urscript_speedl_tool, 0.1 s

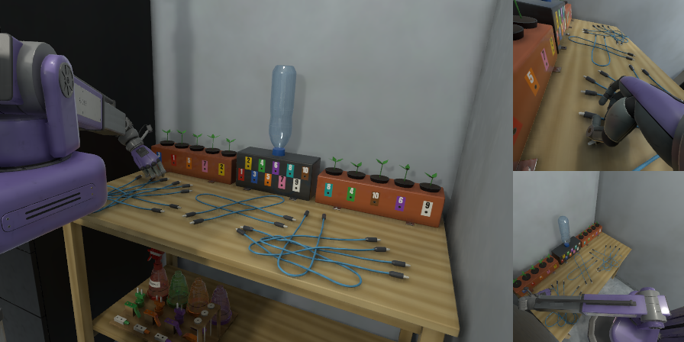R -340 420 1231, 33 90 29, 62 2 -78, 8, tips 17 29 104, 18 67 105, 6 36 87, -9 32 78, -18 32 70. Base. Camera 444, 1 30 96, 100 -5 0

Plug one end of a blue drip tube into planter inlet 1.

speedl(in_tool([-0.003, -0.002, 0.041, 0.00, 0.00, 0.00]), a=5)
rq_move(235)
set_thumb([0.000, 0.000, 0.000])
set_index([0.000, 0.000, 0.000])
set_middle([0.000, 0.000, 0.000])
set_ring([0.000, 0.000, 0.000])
set_little([0.000, 0.000, 0.000])
set_base([0.000, 0.000, 0.00])
